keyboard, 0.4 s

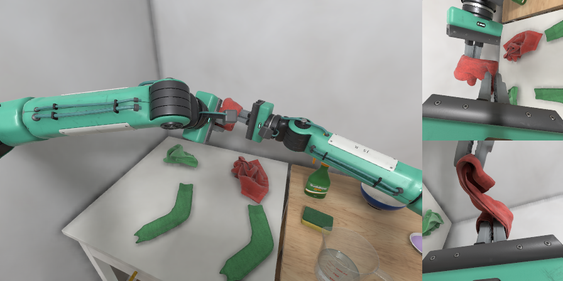R 59 253 568, -84 -8 54, 11 -99 2, 4. L 25 256 479, 47 57 67, -33 82 -46, 6. Base. Head 12 32. Camera 1403, 0 53 85, 100 0 0

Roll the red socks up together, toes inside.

R> a1 r1 k13 j9 L> a3 w5 e1 x1
